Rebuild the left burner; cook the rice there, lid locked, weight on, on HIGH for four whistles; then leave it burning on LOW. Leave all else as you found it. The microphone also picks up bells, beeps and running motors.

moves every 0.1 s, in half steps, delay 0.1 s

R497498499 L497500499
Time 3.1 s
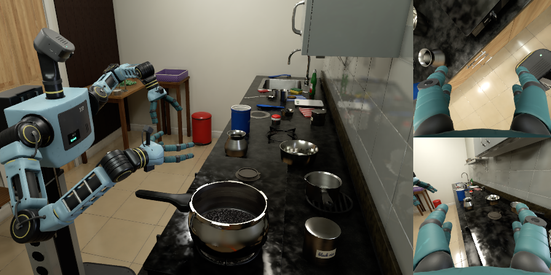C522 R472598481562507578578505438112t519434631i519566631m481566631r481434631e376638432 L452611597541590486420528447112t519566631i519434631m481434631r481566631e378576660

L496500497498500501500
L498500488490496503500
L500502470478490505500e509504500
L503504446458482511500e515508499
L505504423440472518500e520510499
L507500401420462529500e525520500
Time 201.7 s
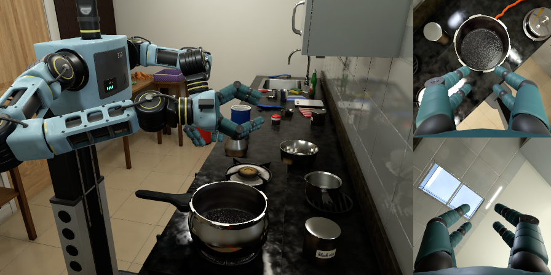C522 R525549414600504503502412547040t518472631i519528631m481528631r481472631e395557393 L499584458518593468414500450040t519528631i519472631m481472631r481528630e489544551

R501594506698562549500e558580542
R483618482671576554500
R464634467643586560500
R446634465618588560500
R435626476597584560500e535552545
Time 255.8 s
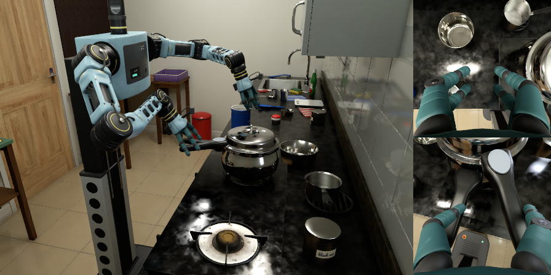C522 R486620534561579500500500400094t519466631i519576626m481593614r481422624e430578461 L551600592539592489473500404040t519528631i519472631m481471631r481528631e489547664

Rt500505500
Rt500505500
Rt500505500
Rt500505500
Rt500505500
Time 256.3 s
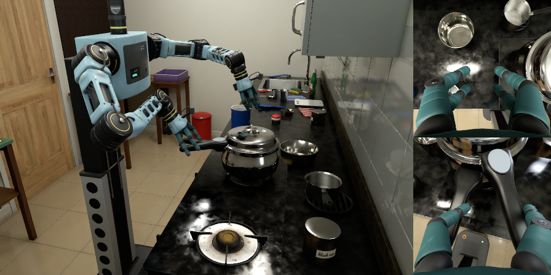C522 R486620534561579500500500400086t519473631i519576626m481593614r481422624e430578461 L551600592539592489473500404040t519528631i519472631m481471631r481528631e489547664

Rt500505500
Rt500505500
Rt500505500
Rt500505500i500499500
Rt500505500
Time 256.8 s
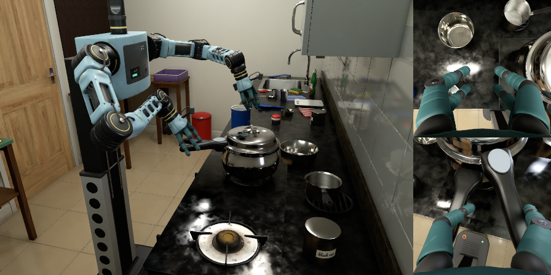C522 R486620534561579500500500400079t519481631i519576626m481593614r481422624e430578461 L551600592539592489473500404040t519528631i519472631m481471631r481528631e489547664

Rt500505500
Rt500505500
Rt500505500
Rt500505500
Rt500505500
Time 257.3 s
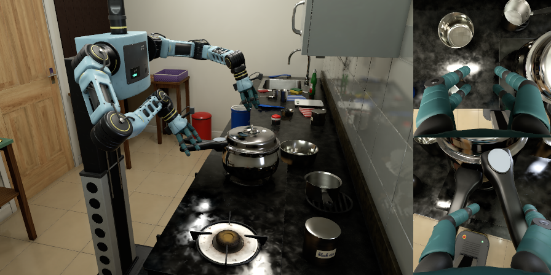C522 R486620534561579500500500400070t519489631i519575626m481593614r481422624e430578461 L551600592539592489473500404040t519528631i519472631m481471631r481528631e489547664

Rt500505500
Rt500506497i500489505m500492507r500512506
Rt500514491i500471509m500478515r500529510
Rt500521485i500452508m500462520r500548510
R499502498t500520484i500447502m500456516r500555505
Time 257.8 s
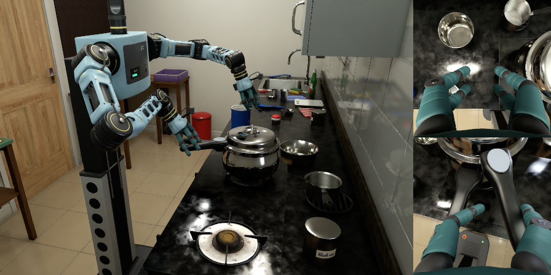C522 R486620534561579500500500400052t519500628i519567629m481586620r481426626e430578461 L550600593539591489473500404040t519528631i519472631m481471631r481528631e489547664

Rt500513491i500452497m500457509r500553501
Rt500515493i500449492m500456498r500546497
Rt500516492i500449491m500468497r500529499
Rm500476497r500518499
Rt499518487i500451490m500480498r500511499
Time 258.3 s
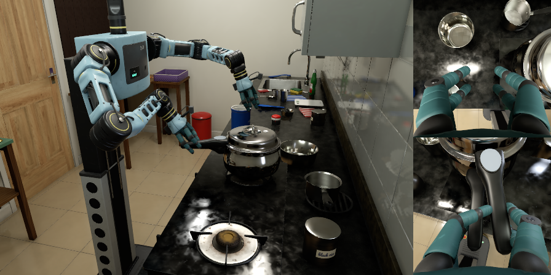C522 R486620535562578501502500400021t519509623i519546635m481543635r481472635e429578461 L550600593539591489473500404040t519528631i519472631m481471631r481528631e489547664

Rm500481498
hold
hold
hold
R499500498500500500500
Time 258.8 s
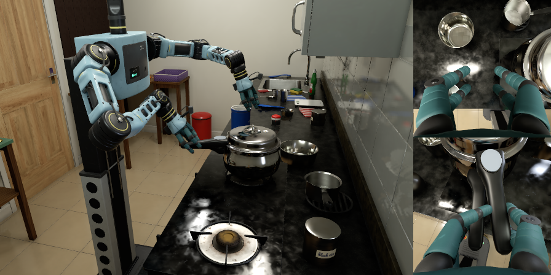C522 R486620535563578502502501400021t519509624i519546635m481543634r481472636e429578461 L550600593539591489473500404040t519528631i519472631m481471631r481528631e489547664

hold
hold
hold
R497500499500500500500
hold
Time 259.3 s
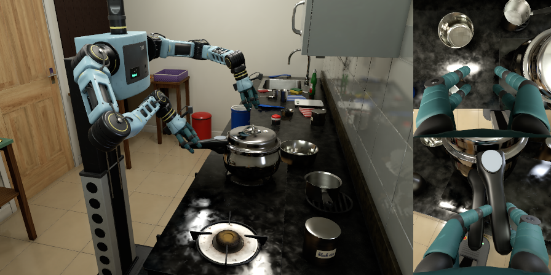C522 R486620535563577503504501400021t519509624i519545635m481542634r481472636e429578460 L550600592539592489473500404040t519528631i519472631m481471631r481528631e489547664

hold
Rt499519487i500450490m500483499r500513498
Rt499515489i500459494m500486499r500510498
Rt500506496i500484500m500495500r500504499
Rt500499500i500501500m500501500r500499500
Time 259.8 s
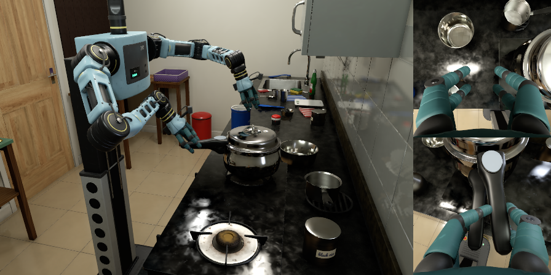C522 R486620535564577504504502400021t519509624i519546635m481542634r481472636e428578460 L550600592539591489473500404040t519528631i519472631m481471631r481528631e489547664

Rt500497500i500502500m500502500r500497499
Rt500495501i500504501m500503501r500495499
Rt499468505i500522494m500519498r500482495
Rt499443505i500537484m500537487r500475494
Rt499446504i500536482m500534486r500477496
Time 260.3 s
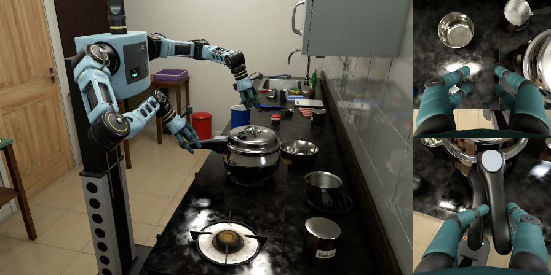C522 R486620535564577503504501400040t519498626i519554635m481549634r481465635e428578460 L551600592539592489473500404040t519528631i519472631m481471631r481528631e489547664

Rt500468501i500520488m500519490r500487498
Ri500505496m500503498r500495500
Ri500496501m500495503r500499500
Ri500492504m500492505r500501500
Ri500491506m500491506
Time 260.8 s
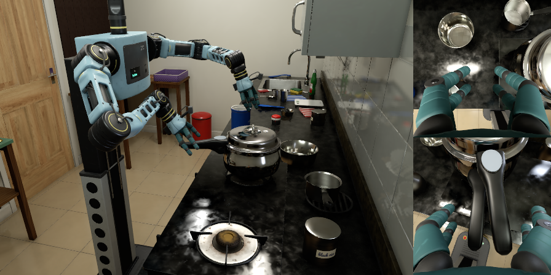C522 R486620535563577503504501400112t519445631i519584620m481578624r481444631e428578460 L550600592539591489473500404040t519528631i519472631m481471631r481528631e489547664

Ri500490506m500490506
Ri500490506m500490504
Ri500490506m500490502
Ri500490505m500490501
Ri500490503m500491500
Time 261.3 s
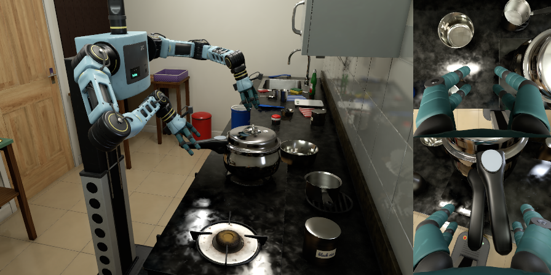C522 R486620535563577503504501400109t519445631i519570628m481564631r481445631e428578460 L550600592539592489473500404040t519528631i519472631m481471631r481528631e489547664

Ri500490501
Ri500490500
hold
hold
hold
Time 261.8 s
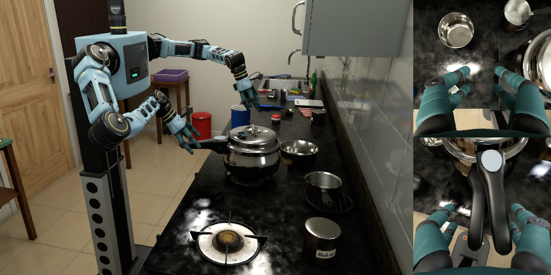C522 R486620535563577503504501400095t519445631i519556631m481555631r481445631e428578460 L551600592539592489473500404040t519528631i519472631m481471631r481528631e489547664

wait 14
R501502497497504506500
R503504494491508514500e515514519
R505502493484510522500e525524534
R503500496480508531500
R500496500478506535500
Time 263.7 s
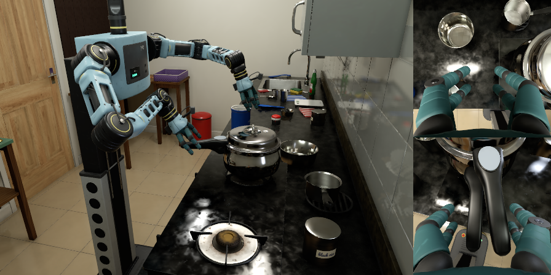C522 R486621534559581498500497400093t519445631i519555631m481555631r481445631e430580463 L550600592539591489473500404040t519528631i519472631m481471631r481528631e489547664

R501494502475504538500
R501496502475504538500
R501496502476504540500
R500496500476504540500
R500496500476504540500e562480549
